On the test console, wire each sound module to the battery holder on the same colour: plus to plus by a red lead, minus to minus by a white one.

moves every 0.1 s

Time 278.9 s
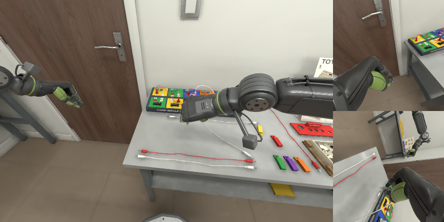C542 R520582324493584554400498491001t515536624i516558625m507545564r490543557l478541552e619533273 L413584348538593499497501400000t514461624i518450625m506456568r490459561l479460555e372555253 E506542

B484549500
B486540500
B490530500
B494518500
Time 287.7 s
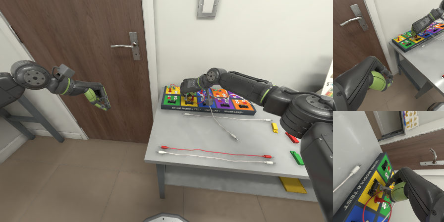C542 R528603391507583556401499514000t515538624i517557625m507545563r490543556l478541551e586554299 L442584344536593490472500404000t514461623i519451625m506456568r490459561l479460555e373553265 E506542

Li500498500
Li500498500
Li500498500
R501504499500507500500 Li500498500
R500505499500513500500e497482500 Li500498500
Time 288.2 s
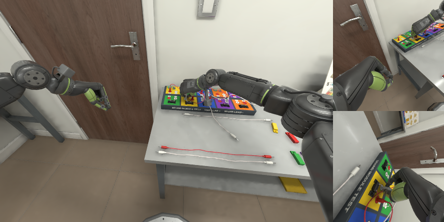C542 R528603391510583555402498520000t516538624i516557625m507545563r490543556l478541551e586553299 L442584344536593489472500404000t514461623i519451625m506456568r490459561l479460555e373553264 E506542

R501503499500511500500e497484500 Li500498500
Li500498500
Li500498500
Li500498500
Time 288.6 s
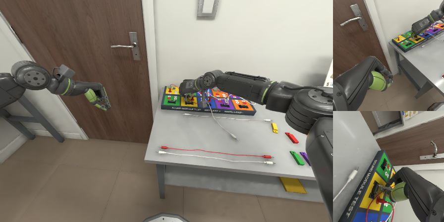C542 R528604391514583554404498527000t516538624i516557625m507545563r490543556l478541551e586549299 L442585344536593490472500404000t514461623i519451625m506456568r490459561l479460555e373553264 E506542

Rt505526488 Li500498500
R502503499500495499500i505474487 Li500498500
R502504500500490499500t506527487 Li500498500
R503504500499486500500 Li500498500
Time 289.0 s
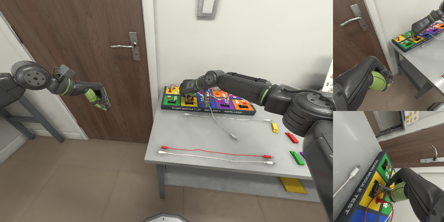C542 R528604391509583556402499518000t516538624i516557625m507545563r490543556l478541551e586552299 L442585344536593490472500404000t514461623i519451625m506456568r490459561l479460555e373553265 E506542

R503505499499484500500 Li500498500
R504506499499483499500 Li500498500
R504506499499484499500 Li500498500
R503506499499489500500 Li500498500
